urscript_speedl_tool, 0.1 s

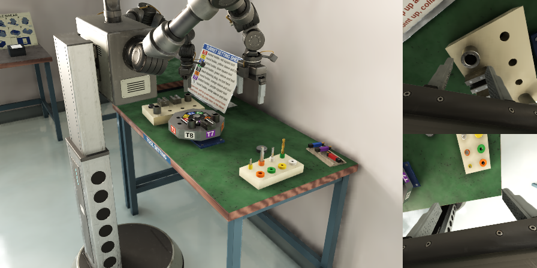R 176 536 1390, 0 100 0, 54 0 -84, 110. L -77 767 2106, 1 100 0, -24 0 -97, 58. Base. Camera 889, 0 45 89, 100 0 0

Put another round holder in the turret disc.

speedl(in_tool([0.000, 0.000, 0.000, 0.00, 0.00, 0.00]), a=5) # right
rq_move(0) # right
speedl(in_tool([0.001, 0.002, 0.125, 0.00, 0.00, 0.00]), a=5) # left
rq_move(120) # left
set_base([0.000, 0.000, 0.00])
